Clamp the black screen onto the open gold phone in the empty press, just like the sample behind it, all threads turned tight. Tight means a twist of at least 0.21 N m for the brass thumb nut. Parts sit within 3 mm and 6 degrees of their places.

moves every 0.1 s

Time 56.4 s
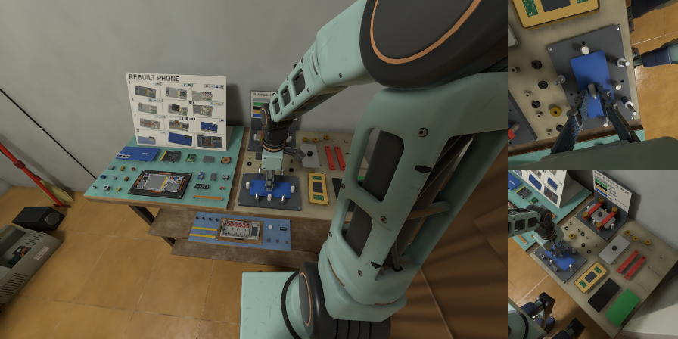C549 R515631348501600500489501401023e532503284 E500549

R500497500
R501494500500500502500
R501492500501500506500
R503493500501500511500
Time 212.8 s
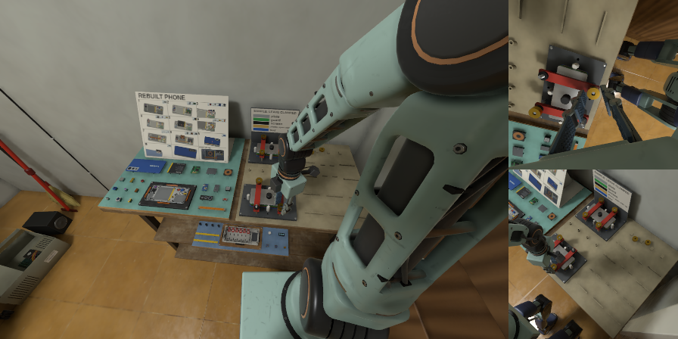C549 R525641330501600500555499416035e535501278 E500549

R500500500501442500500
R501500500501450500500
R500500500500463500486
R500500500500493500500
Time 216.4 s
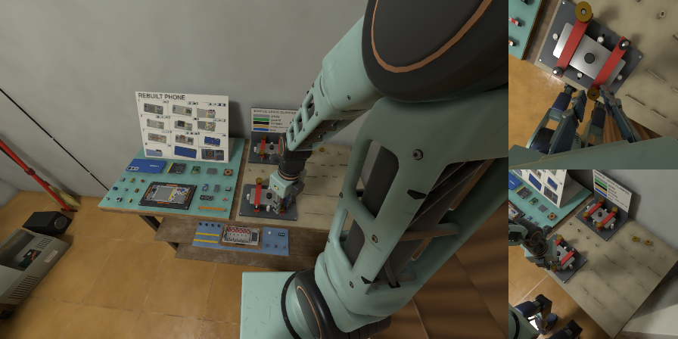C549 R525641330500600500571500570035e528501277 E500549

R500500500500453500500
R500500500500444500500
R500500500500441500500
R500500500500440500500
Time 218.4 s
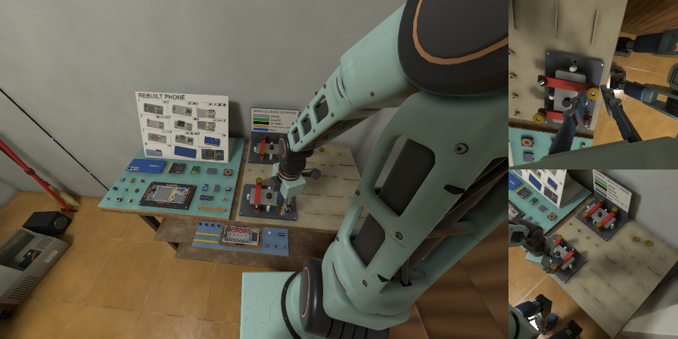C549 R525641330500600500535500406035e535501278 E500549

R500500501500440500500
R500500501500441500500
R500500500500449500500
R500500500500463500486
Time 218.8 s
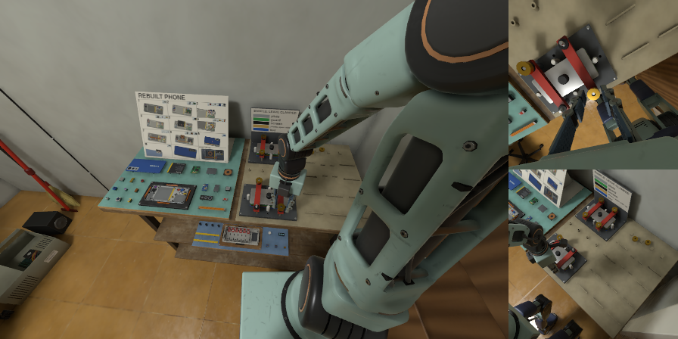C549 R525641330501600500595499470035e536502278 E500549

R500500500500493500500
R500500500500524500500
R500500500501546500500
R500500500500556500500
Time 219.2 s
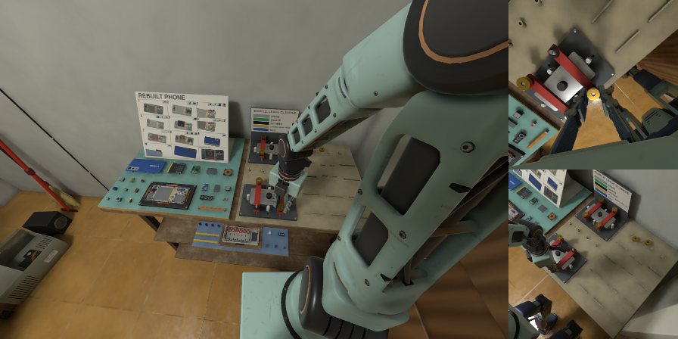C549 R525641330501600500583500444026e536501278 E500549

R499500500500560500500
R499500500500561500494
R499500500500560500500
R500500500500560500500
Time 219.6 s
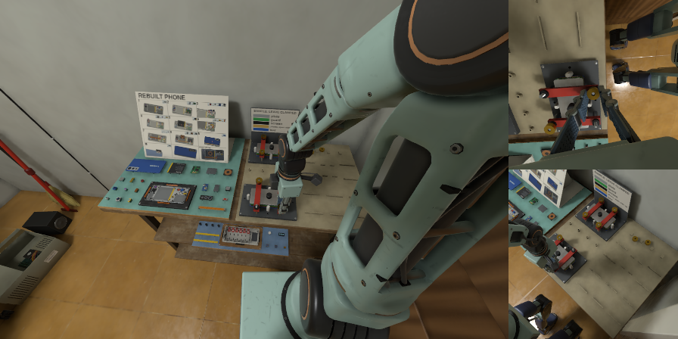C549 R525641330501600500497500400025e534501278 E500549

R500500500500560500500
R500500500500559500500
R500500500500561500500
R500500500500560500500
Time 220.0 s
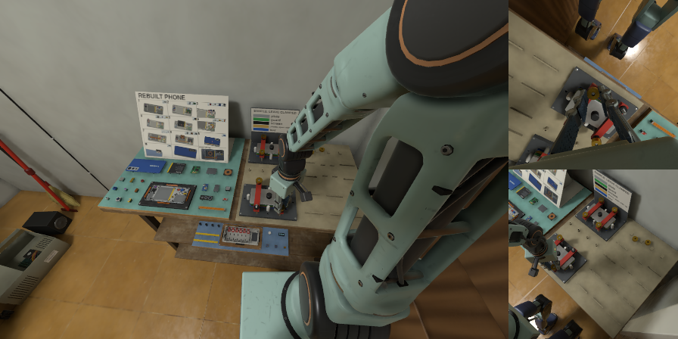C549 R525641330501600500420501440025e533501278 E500549

R500500500500560500500
R500500500500560500500
R500500500500560500500
R500500500500560500500
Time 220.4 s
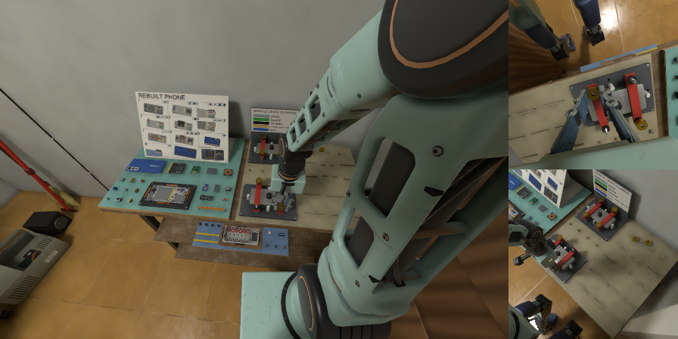C549 R525641330501600500403500524025e531501278 E500549

R500500500500559500500
R500500500500560500500
R500500500500560500500
R500500500500561500500
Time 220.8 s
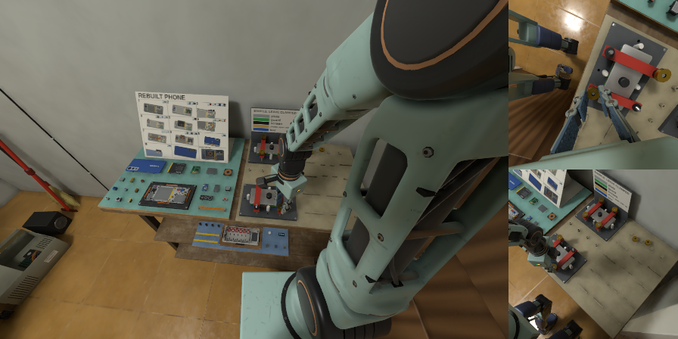C549 R525641330500600500448500585025e530501278 E500549

R500500500500560500500
R500500500500560500500
R500500500500561500500
R500500500500558500500
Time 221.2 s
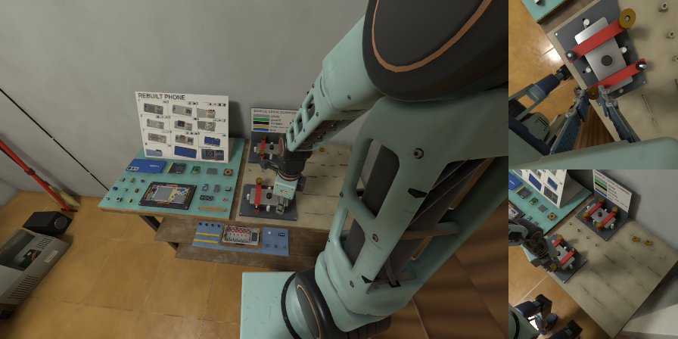C549 R525641330500600500535500594025e528501278 E500549

R500500500500550500500
R500500500500541500500
R500500500500525500500
hold
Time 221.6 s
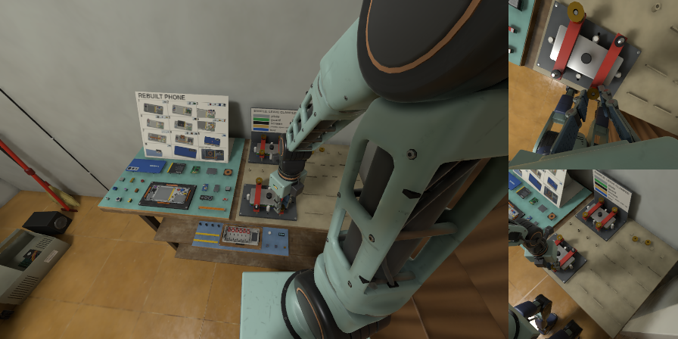C549 R525641330500600500582500558025e527501277 E500549

hold
hold
R500500501500491500510
R500500501500480500500
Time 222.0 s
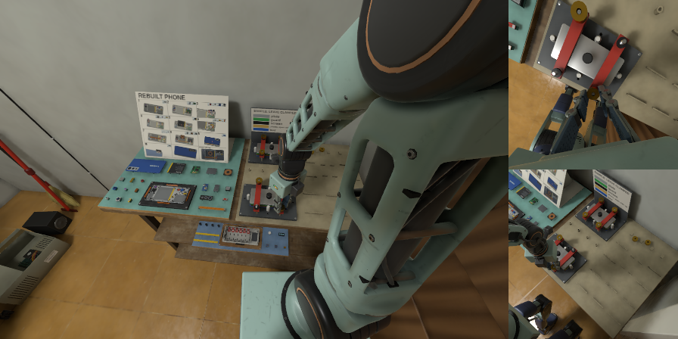C549 R525641330500600500576500565028e528501278 E500549

R500500501500463500500
R500500500500449500500
R500500499500443500500
R500500499500441500500
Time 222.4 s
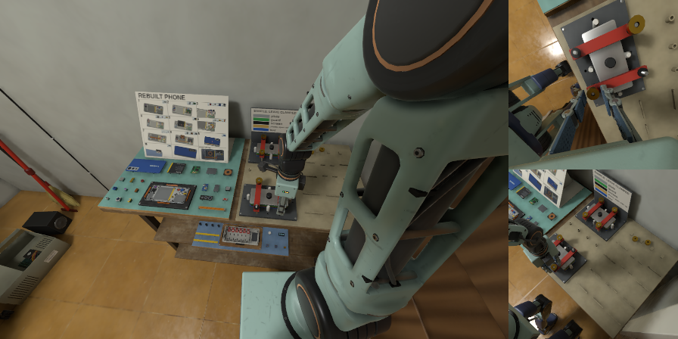C549 R525641330500600500511500599035e529501278 E500549

R500500500500441500500
R500500500500441500500
R500500500500440500500
R500500500500442500500
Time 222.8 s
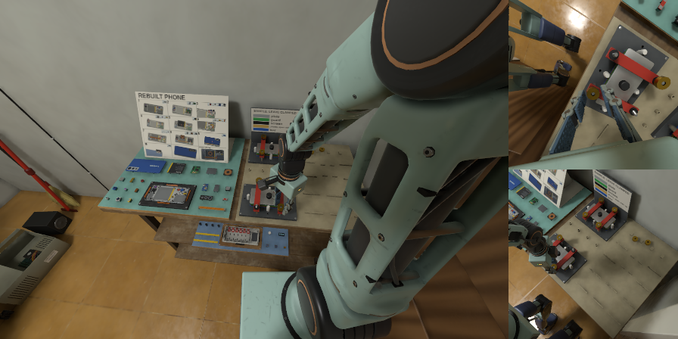C549 R525641330501600500430500572035e530501278 E500549

R500500500500442500500
R500500500500441500500
R500500500500441500500
R500500500500441500500
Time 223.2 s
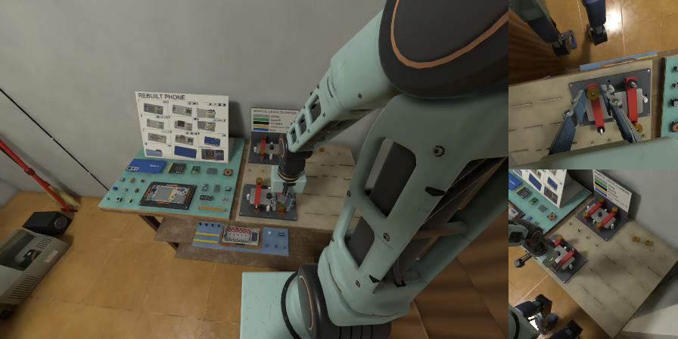C549 R525641330500600501400500492035e531501278 E500549

R500500500500442500500
R500500500500441500500
R500500500500441500500
R500500500500440500500
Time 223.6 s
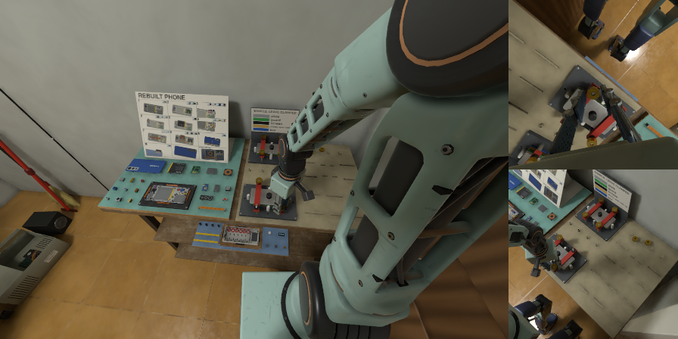C549 R525641330500600500442500418035e533501278 E500549

R500500500500441500500
R501500500500441500500
R501500500500442500500e507500502
R500500500500444500465
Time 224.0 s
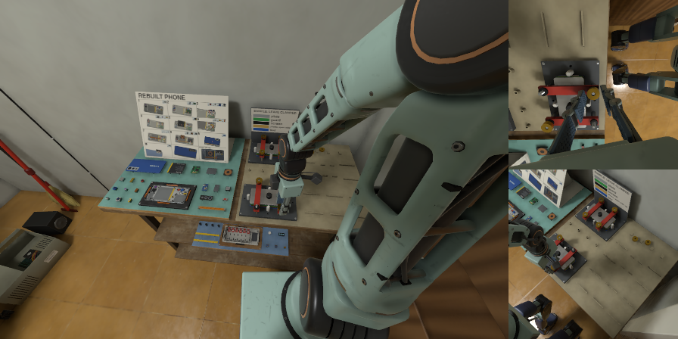C549 R525642330500600500526500403035e535502278 E500549

R500500500500456500500
R500500500501473500500
R500500500501487500500
hold
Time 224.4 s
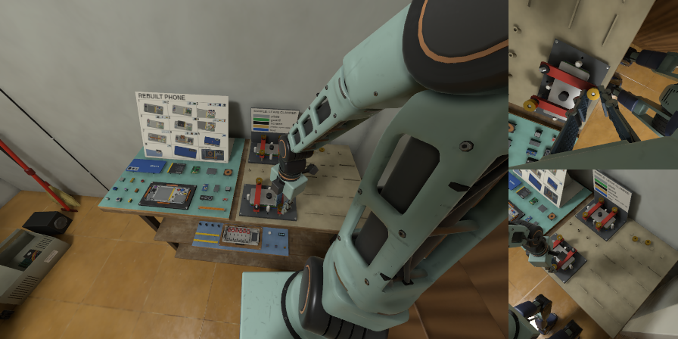C549 R525642330500600500558500419025e536502278 E500549

hold
R500500500500517500500
R500500500500534500500
R500500500500548500500
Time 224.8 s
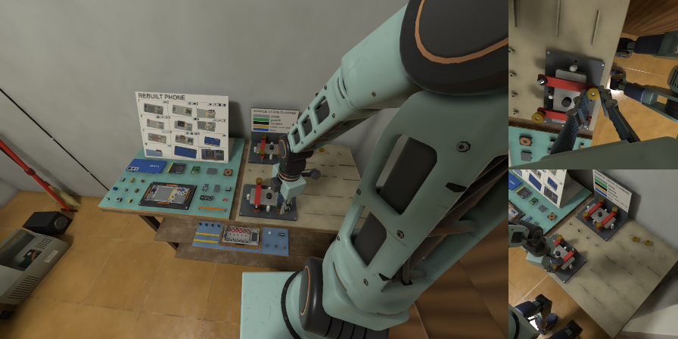C549 R525642330500600501528500404025e535501278 E500549

R500500500500553500500
R500500501500542500500
R500500501500529500500
R500500501500522500500
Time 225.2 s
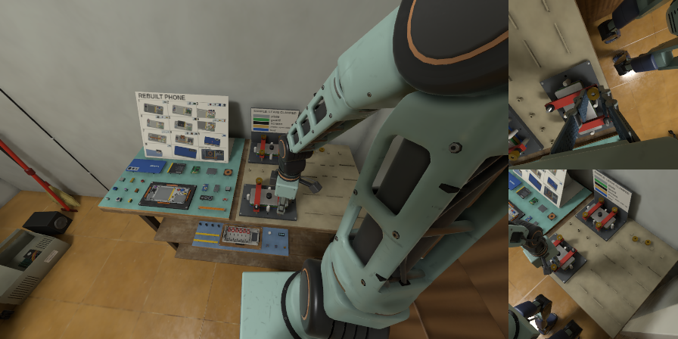C549 R525642330501600501472501404025e534501278 E500549

R500500501500520500500
R500500501500519500500
R500500501500522500500
R500500501500536500500
